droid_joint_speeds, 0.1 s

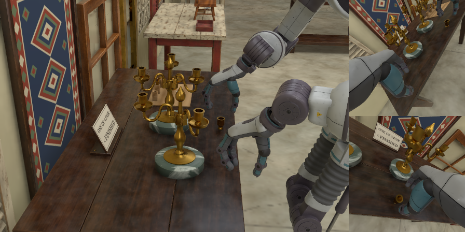R joints 29 41 -65 137 -4 -100 81, 390 -82 91, 0 0 -100, 98 -21 0, 70, tips 22 13 154, 29 103 155, 6 104 155. L joints -42 48 32 136 62 -53 -15, 312 408 136, -2 0 -100, -88 47 1, 50, tips 21 -23 153, 30 -93 154, 6 -93 154. Torso joints 548. Camera 371 1400 741, 12 -90 -43, -99 -14 1

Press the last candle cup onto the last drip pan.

[0.00, -0.04, -0.02, -0.02, -0.04, -0.03, 0.01, 0.41, 0.000, 0.000, 0.000, 0.000, 0.000, 0.000, 0.000, 0.000, 0.000, 0.00, 0.00, 0.00, -0.01, 0.01, 0.00, -0.01, 0.58, 0.000, 0.000, 0.000, 0.000, 0.000, 0.000, 0.000, 0.000, 0.000, 0.000]
